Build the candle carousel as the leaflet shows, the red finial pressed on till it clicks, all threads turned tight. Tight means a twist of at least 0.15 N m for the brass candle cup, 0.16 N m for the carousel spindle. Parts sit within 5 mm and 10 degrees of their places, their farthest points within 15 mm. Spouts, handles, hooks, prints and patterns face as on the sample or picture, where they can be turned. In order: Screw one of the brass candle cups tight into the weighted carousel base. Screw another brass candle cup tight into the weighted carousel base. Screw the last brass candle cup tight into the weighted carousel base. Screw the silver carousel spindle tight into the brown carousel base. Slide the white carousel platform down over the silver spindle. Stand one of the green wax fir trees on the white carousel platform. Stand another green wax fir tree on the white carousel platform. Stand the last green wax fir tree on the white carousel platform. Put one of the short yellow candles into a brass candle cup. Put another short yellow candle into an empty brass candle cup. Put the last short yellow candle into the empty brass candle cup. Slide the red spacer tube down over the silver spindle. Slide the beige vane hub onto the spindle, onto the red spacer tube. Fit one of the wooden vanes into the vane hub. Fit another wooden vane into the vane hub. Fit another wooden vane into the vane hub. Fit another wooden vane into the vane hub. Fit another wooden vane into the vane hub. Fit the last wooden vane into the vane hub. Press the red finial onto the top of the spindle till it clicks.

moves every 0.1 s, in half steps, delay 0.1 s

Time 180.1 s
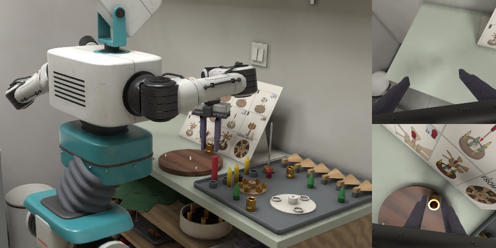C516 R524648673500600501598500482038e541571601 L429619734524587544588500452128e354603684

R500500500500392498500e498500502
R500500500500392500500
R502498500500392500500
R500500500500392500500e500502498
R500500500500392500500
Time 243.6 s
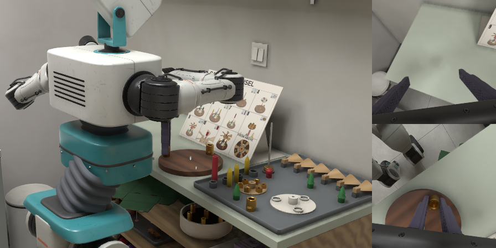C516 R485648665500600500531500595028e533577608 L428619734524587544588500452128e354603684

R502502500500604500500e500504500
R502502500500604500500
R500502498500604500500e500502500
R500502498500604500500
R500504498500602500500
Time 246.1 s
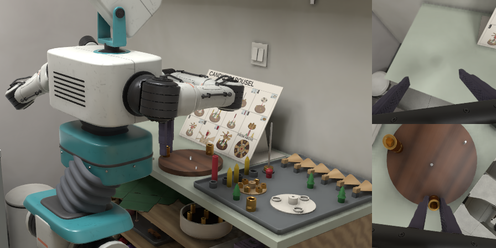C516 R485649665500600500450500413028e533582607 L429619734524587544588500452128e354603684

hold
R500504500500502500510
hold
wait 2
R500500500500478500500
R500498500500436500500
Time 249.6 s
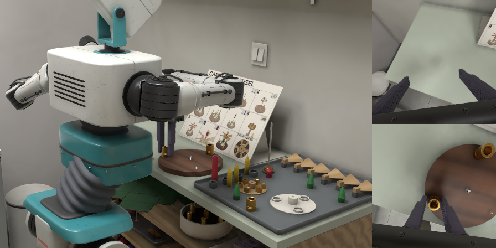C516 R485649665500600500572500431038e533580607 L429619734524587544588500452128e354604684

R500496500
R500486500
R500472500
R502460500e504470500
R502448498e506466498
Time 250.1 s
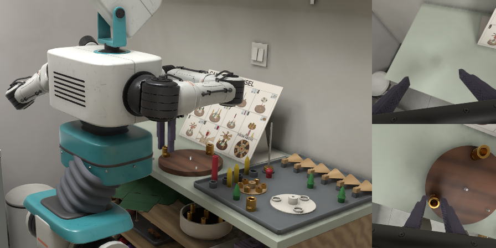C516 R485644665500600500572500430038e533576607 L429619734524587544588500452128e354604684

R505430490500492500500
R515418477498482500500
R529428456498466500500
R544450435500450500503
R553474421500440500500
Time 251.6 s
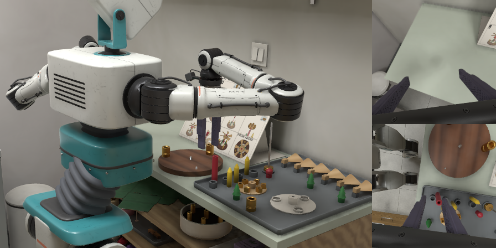C516 R523624608500600501572499570041e564574547 L429619734524587544588500452128e354604685

R557500414498432500500e489498380
R557502414498432498500
R557502414498432498500
R557500414498432498500
R555504415500434500500
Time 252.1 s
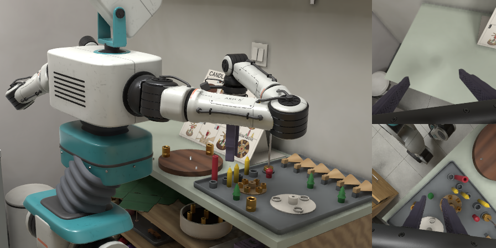C516 R537624586500600501521499598041e559574519 L429619734524587544588500452128e354604684

R551524421500438500500
R546546431498446498500
R531566454498462498500
R517576477500480500500
R508562492500492498500
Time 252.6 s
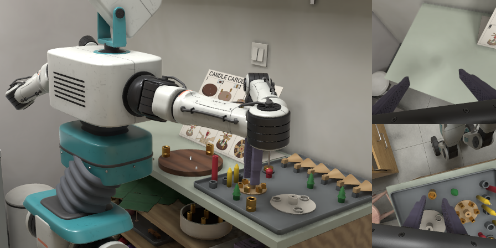C516 R548636569499600500474500597041e544573494 L429619734524587544588500452128e354604684

R502540498500498498500
R500518500
R500506500
R500500500
hold
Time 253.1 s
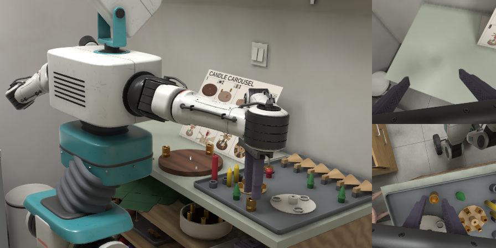C516 R549644568500600500472500596041e543573493 L429619734524587544588500452128e354604684

R500500500
R500508502
R498518502
R498528500
R500532500
R500526500
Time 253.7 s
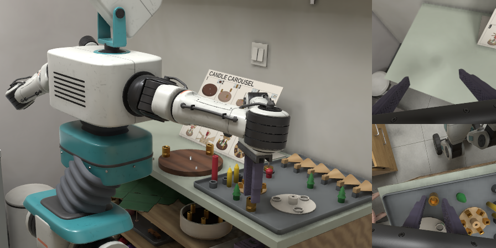C516 R548648568500600500473500596041e544574494 L429619734524587544588500452128e354604684

R500518500
R500510500
hold
hold
R500500500500498500497
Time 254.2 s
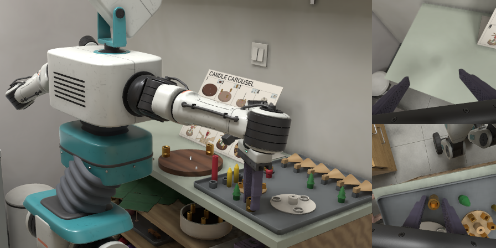C516 R549652568500600500473500596041e544575494 L429619734524587544588500452128e354604684

hold
hold
hold
hold
R500500500500502500497
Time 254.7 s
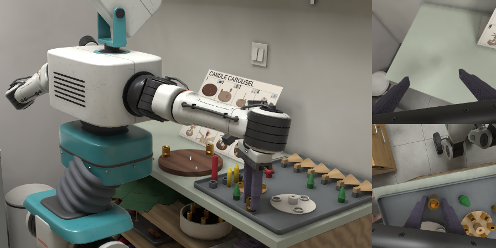C516 R549652568500600500472500596038e544575494 L429619734524587544588500452128e354604684

hold
R500500500500500500497
hold
R500500500500500500497
hold
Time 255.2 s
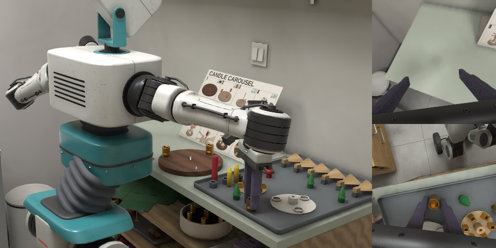C516 R549652568500600500472500596032e544575494 L429619734524587544588500452128e354604684

R500500500500500500497
hold
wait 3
R500486500
R500470500
R498454502500498500500
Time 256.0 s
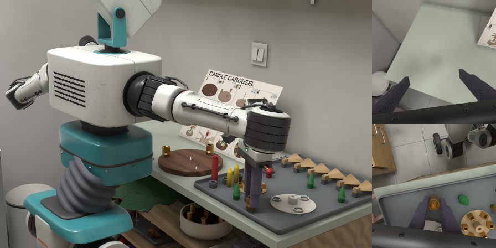C516 R549649568500600500472500596028e543574493 L429619734524587544588500452128e354604684

R496440504500496500500
R493426514500490500500
R484418531500480500500
R471428552498466500500e550502563 Le500498500
R462448570498454500500
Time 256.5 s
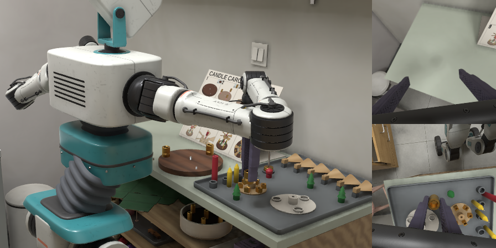C516 R545629575500600500457500590028e550574501 L429619734524587544588500452128e354603684

R457466581500446500500
R451480585500442502500
R451486587500442500500
R451486589500442500500e531490620
R451486589500442502500e521474611
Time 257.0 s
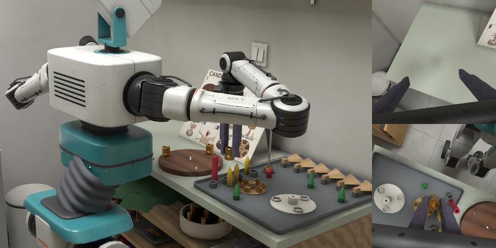C516 R532623599500600499416501554028e563574534 L429619734524587544588500452128e354603684

R451486589502442502500e506466608
R451486587502442500500e498464604
R451488587502442500500
R451498587502442500500
R455516583502444502500
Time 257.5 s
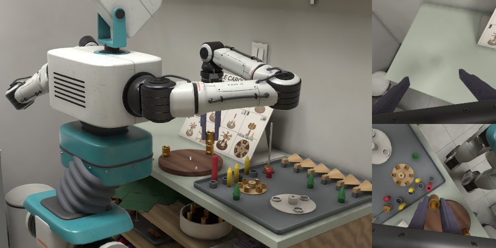C516 R519620621500600499400500506028e563568558 L429619734524587544588500452128e354604684

R462546568502454502500
R471572552502466500500
R482584531502478500500
R491582517502490500500e494540508
R498562506e500528496
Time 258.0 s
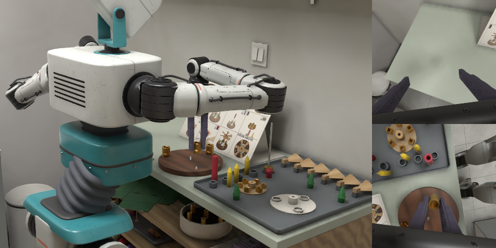C516 R511636636500600499404500472028e557575577 L429619734524587544588500452128e354603684

R500540500502500502500e502520492
R500520498e502510494
R500504500500500500500
hold
hold
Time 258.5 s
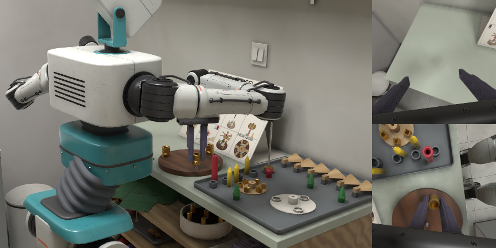C516 R511644636500600500404500471028e557580577 L429619734524587544588500452128e354603684

R502506498
R502514498
R500514500
R500512500
R500512500
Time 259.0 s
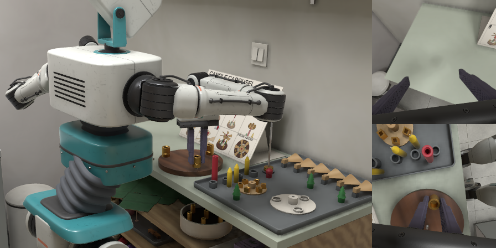C516 R511646636500600500404500471028e557581576 L429619734524587544588500452128e354603684

R500510500
hold
hold
R500504500500544500500
R500504500500590500500
R500504500500604500500
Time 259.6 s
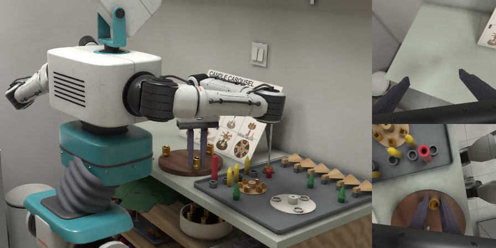C516 R511647636500600500401500484028e557582576 L428619734524587544588500452128e354603684

R500504500500606500500
R500504500500606500500
R500504500500606500500
R500504500500606500500e500508498
R500504500500606500500
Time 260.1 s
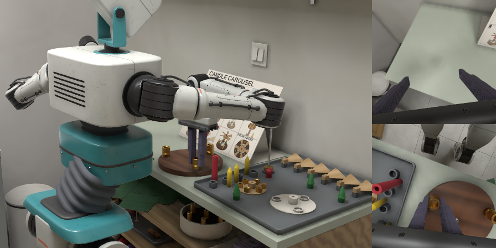C516 R511648636500600500441500581028e556586576 L429619734524587544588500452128e354603684

R500504500500606500500
R500504500500606500500
R500504500500606500500
R500504500500606500500
R500504500500606500500
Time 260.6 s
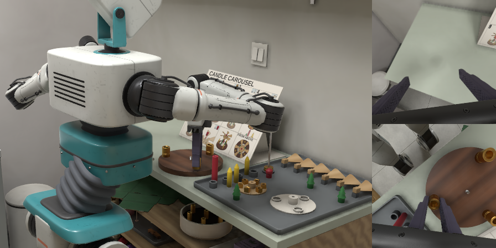C516 R511648635500600500537500593028e556589576 L428619734524587544588500452128e354603684

R500504500500606500500e498510498
R500504500500606500500
R500504500500606500500
R500504500500606500500
R500504500500606500500e502494500
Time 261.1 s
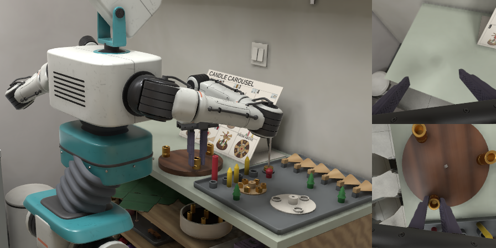C516 R511648635500600500596500529028e555592575 L428619734524587544588500452128e354603684

R500504500500606500500
R500504500500606500500e500504498
R500504500500606500500
R500504500500606500500e500498500
R500504500500606500500e504488500
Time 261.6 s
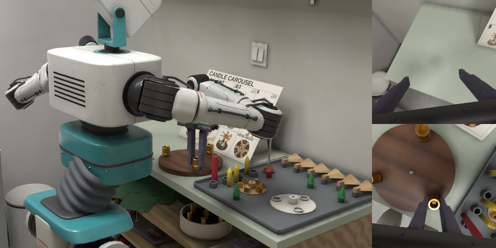C516 R511648635500600500569500428028e555592576 L429619734524587544588500452128e354603684

R500504500500606500500
R500504502500606502500
R500504502500606502500
R500504502500606500500e496512500
R500504502500598500500
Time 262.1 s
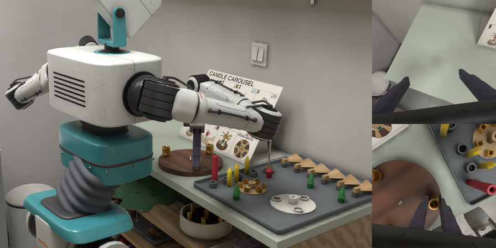C516 R511648636499600500486500401028e554594576 L429619734524587544588500452128e354603684

R500504500500562500500
hold
R500504500500504500500
hold
R500504500500500500510
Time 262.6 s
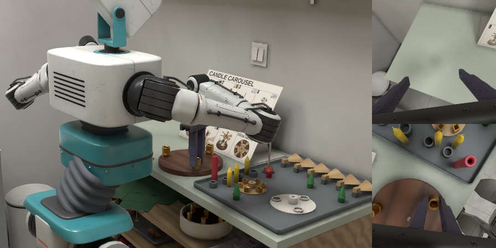C516 R511648636500600500442500418028e554595576 L428619734524587544588500452128e354603684

hold
hold
hold
R500500500500492500500
R500500500500454500500
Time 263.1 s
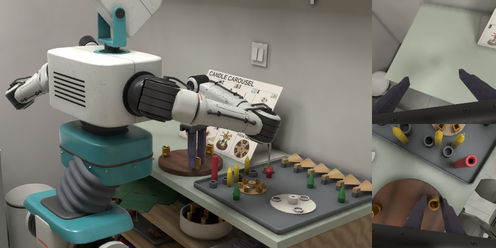C516 R511648636500600500444500417038e554596576 L429619734524587544588500452128e354603684

R500498500500414500500
R500498500500396500500
R500500500500394500500
R500500500500394500500
R502500500500392500500e506478500
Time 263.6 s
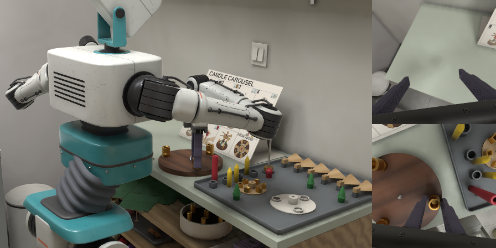C516 R511648636500600500524500403038e555593576 L429619734524587544588500452128e354603684

R500500500500392500500
R500500500500392500500
R500500500500392500500
R500498500500394500500
R500498500498394500500
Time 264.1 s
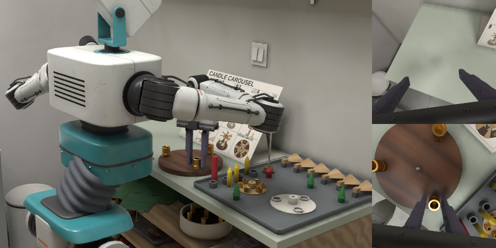C516 R511648636500600500596500471038e556588576 L429619734524587544588500452128e354603684

R500500500500392500500
R500500500500392500500
R500500500500392500500e502480504
R500500500500392500500
R500500500500392500500
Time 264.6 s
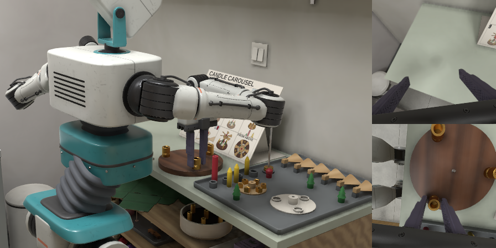C516 R511648636500600500567500574038e557584576 L429619734524587544588500452128e354603684

R500500500500392500500
R500500500500394500500
R500500500500394500500
R500498500500392500500
R500498500500392500500
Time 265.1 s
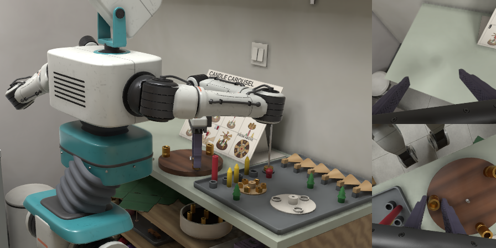C516 R511648636500600500481501598038e557582576 L429619734524587544588500452128e354603684

R500500500500392500500e502484500
R500500500500392502500
R500500500500394502500
R500500500500394500500
R500500500500392500500
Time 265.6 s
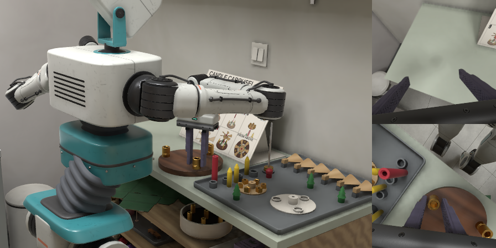C516 R511648636500600500406500534038e557580576 L429619734524587544588500452128e354603684

R500500500500392500500
R502500500500400500500
R500500500500438500500
R500500500
hold
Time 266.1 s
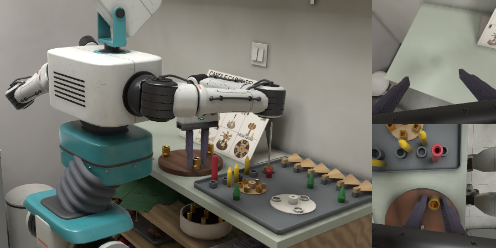C516 R511648636500600500410500457038e557579576 L429619734524587544588500452128e354603684

R500500500500500500497
hold
hold
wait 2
R500500500500500500497
hold
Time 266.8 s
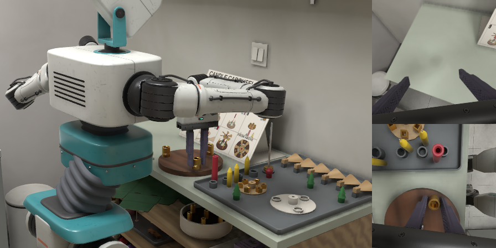C516 R511648636500600500410500456032e557579576 L429619734524587544588500452128e354603684

R500500500500500500497
hold
R500500500500500500497
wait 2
R500500500500508500500
R500500500500546500500e502496498
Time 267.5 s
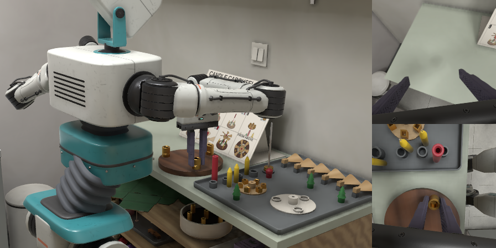C516 R511648636500600500410500457028e557579576 L429619734524587544588500452128e354603684

R500500500500586500500
R500500500500604500500
R500500500500608500500
R500500500500610500500
R500500500500610500500e500502500
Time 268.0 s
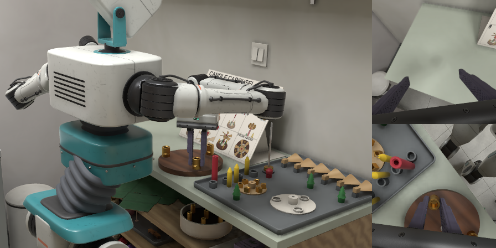C516 R511648636500600500405500530028e557580576 L429619734524587544588500452128e354603684

R500500500500608500500
R500502500500608500500
R500502500500608500500
R500502500500608500500
R500502500500608500500
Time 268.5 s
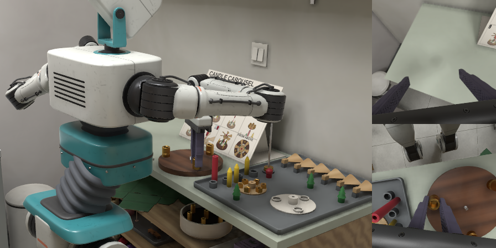C516 R511648636500600500488500599028e557582576 L429619734524587544588500452128e354604684

R500502500500608500500
R500502500500608500500e500504498
R500502502500608500500
R500502502500608500500
R500502502500610500500
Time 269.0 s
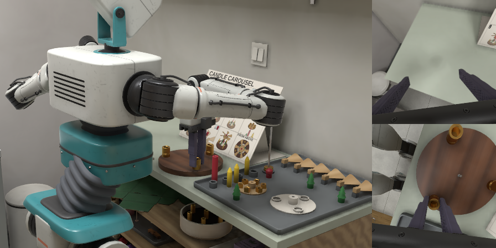C516 R511648635500600500579500561028e557585576 L428619734524587544588500452128e354603684

R500502502500610500500
R500502502500608500500
R500502502500608500500e498510500
R500502502500608500500
R500502502500608500500
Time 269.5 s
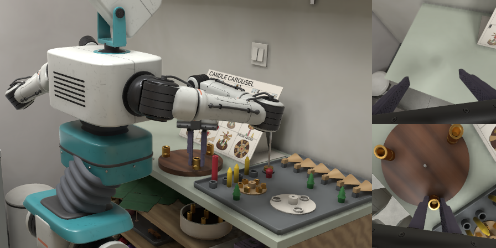C516 R511648635500600500596500472028e556588576 L429619734524587544588500452128e354603684

R500502502500608500500
R500502502500608500500
R500502502500608500500e498512498
R500504502500610500500
R500504500500610500500
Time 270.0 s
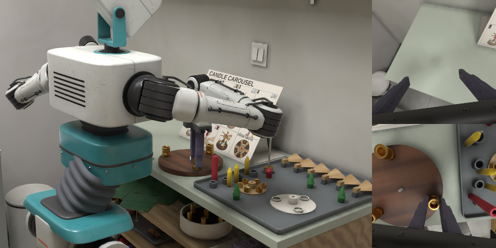C516 R511648636500600500525500403028e555592576 L429619734524587544588500452128e354603684

R500504500500608500500
R500504500500600498500
R500504500500562500500
R500504500500522500500
Re502494500
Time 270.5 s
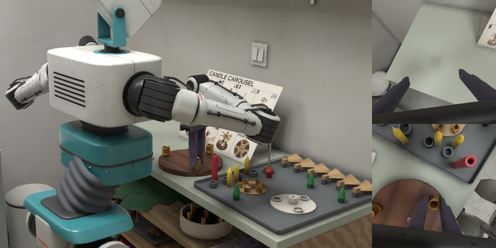C516 R511648636500600500439500421028e554596576 L429619734524587544588500452128e354603684

hold
hold
R500504500500498500509
hold
hold
hold
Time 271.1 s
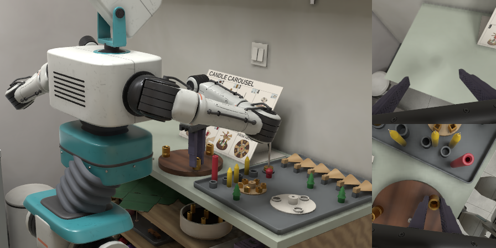C516 R511648636500600500438500421028e554595576 L428619734524587544588500452128e354603684

hold
hold
R500498500500492500500
R500498500500454500500
R500500500500412500500
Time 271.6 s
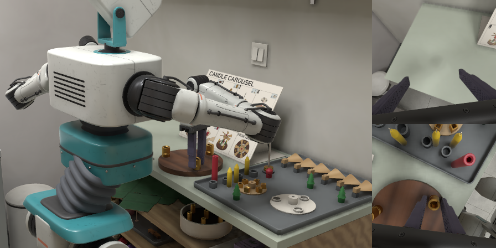C516 R511648636500600500445500417037e554595576 L429619734524587544588500452128e354603684

R500500500500394500500
R500500500500392500500
R500500500500392500500
R502500500500392500500
R500498500500392500500e506478500
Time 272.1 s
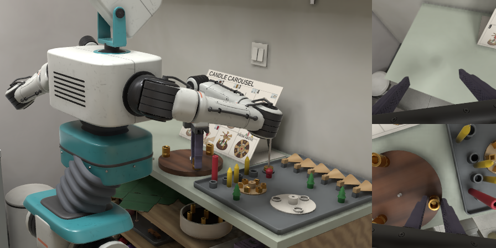C516 R511648636500600500531500405037e555592576 L429619734524587544588500452128e354603684

R500498500498392500500
R500500500498392500500
R500500500500392500500
R500500500500392500500
R500500500500390500500
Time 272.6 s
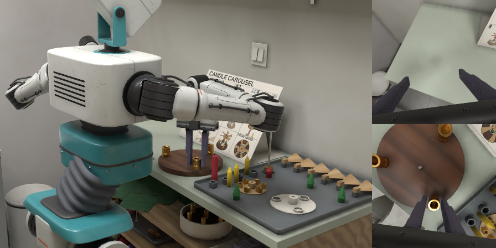C516 R511648636500600500598500478037e556587576 L429619734524587544588500452128e354603684

R500500500500390500500
R500500500500392500500e504482500
R500500500500392500500
R500498500500392500500
R500500500500392500500
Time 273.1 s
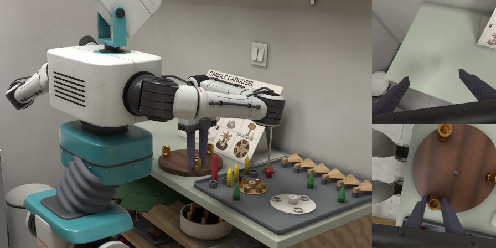C516 R511648636500600500568500573037e557584576 L429619734524587544588500452128e354603684

R500500500500392500500
R500500500500392500500
R500500500500392500500
R500500500500392500500
R500498500500392500500e504484498
